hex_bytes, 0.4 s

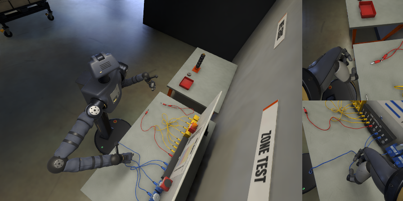R -72 1197 276, -19 95 22, 97 16 16, 16, tips 17 25 106, 17 69 107, 6 43 74, -10 40 66, -22 39 60. L 163 1173 947, 30 79 -53, -34 -43 -83, 14, tips 17 -27 107, 17 -67 108, 6 -44 74, -10 -40 66, -21 -39 59. Base. Camera 1311, 9 82 57, 99 -11 0

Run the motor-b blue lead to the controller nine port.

A44771A7582C707223D4F8008008008008008008008008008008008008008008007FC8027FD800800800DB5800800800800800800800800800800800800800800800800800800
